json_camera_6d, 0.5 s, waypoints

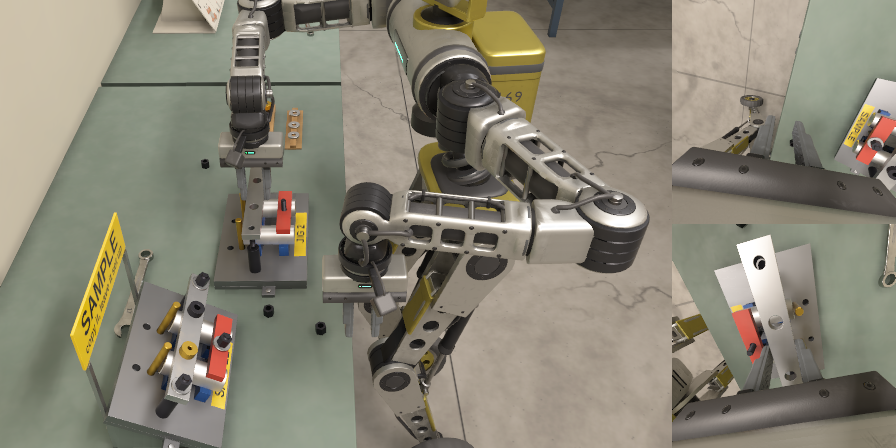R -151 -59 1300, 0 76 65, -100 1 -1, 32. L 37 146 988, 0 76 65, -100 1 -2, 26. Base. Camera 924, 0 -76 -65
{"right": {"position": [-0.151, -0.059, 1.300], "rotation": [0.014, 0.649, -0.761, -1.000, 0.005, -0.013], "gripper": 0.032}, "left": {"position": [0.037, 0.146, 0.988], "rotation": [0.018, 0.647, -0.762, -1.000, 0.008, -0.017], "gripper": 0.026}, "base": [0.000, 0.000, 0.000]}

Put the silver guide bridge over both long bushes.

{"right": {"position": [-0.151, -0.049, 1.309], "rotation": [0.021, 0.651, -0.759, -1.000, 0.007, -0.021], "gripper": 0.022}, "left": {"position": [0.037, 0.146, 0.988], "rotation": [0.018, 0.647, -0.762, -1.000, 0.008, -0.017], "gripper": 0.026}, "base": [0.000, 0.000, 0.000]}
